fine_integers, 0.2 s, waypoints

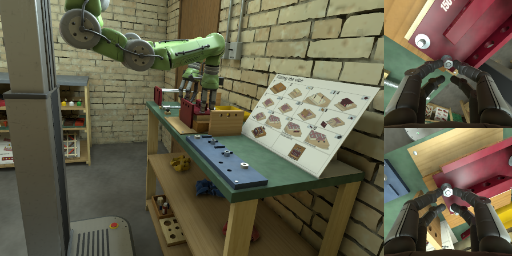R 519 -90 953, 5 16 -99, 33 93 17, 16, tips 18 -17 147, 18 15 147, -18 13 146, -18 -13 146. L 491 91 954, -19 -6 -98, -74 -65 18, 16, tips 18 15 147, 18 -16 147, -18 -13 146, -18 13 146. Base. Camera 92 -975 1153, 37 88 -29, 93 -36 8
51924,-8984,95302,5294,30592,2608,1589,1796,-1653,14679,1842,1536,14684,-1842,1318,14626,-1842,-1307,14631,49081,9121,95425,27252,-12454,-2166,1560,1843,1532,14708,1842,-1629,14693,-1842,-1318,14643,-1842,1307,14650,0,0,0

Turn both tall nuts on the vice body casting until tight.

51691,-9404,95133,9042,30145,2274,0,1796,347,13779,1842,-1064,13384,-1842,-1082,13426,-1842,1093,13431,49427,9321,95363,25506,-15561,-2245,0,1843,-368,13808,1842,1171,13393,-1842,982,13443,-1842,-993,13450,-17,-15,-1
